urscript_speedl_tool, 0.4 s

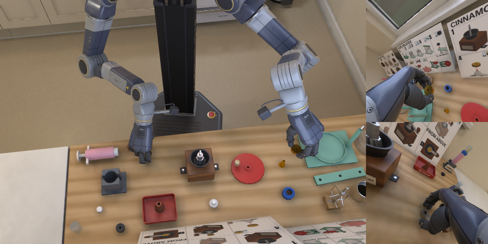R -145 1113 546, 0 100 0, -16 0 -99, 32, tips 15 23 124, 24 70 126, 6 71 125, -10 40 66, -21 39 59. L 306 886 446, 0 100 0, -64 0 77, 20, tips 15 -30 124, 24 -65 125, 6 -65 125, -11 -43 56, -22 -42 51. Base. Camera 1929, -2 85 52, 100 2 0

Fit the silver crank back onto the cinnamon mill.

speedl(in_tool([0.000, 0.000, 0.000, 0.00, 0.00, 0.00]), a=5) # right
rq_move(231) # right
set_thumb([0.000, 0.030, 0.002]) # right
set_index([0.000, -0.030, 0.000]) # right
set_middle([0.000, -0.033, 0.000]) # right
set_ring([0.000, 0.000, 0.000]) # right
set_little([0.000, 0.000, 0.000]) # right
speedl(in_tool([0.000, 0.000, 0.000, 0.00, 0.00, 0.00]), a=5) # left
rq_move(241) # left
set_thumb([0.000, 0.000, 0.000]) # left
set_index([0.000, 0.000, 0.000]) # left
set_middle([0.000, 0.000, 0.000]) # left
set_ring([0.000, 0.000, 0.000]) # left
set_little([0.000, 0.000, 0.000]) # left
set_base([0.000, 0.000, 0.000])
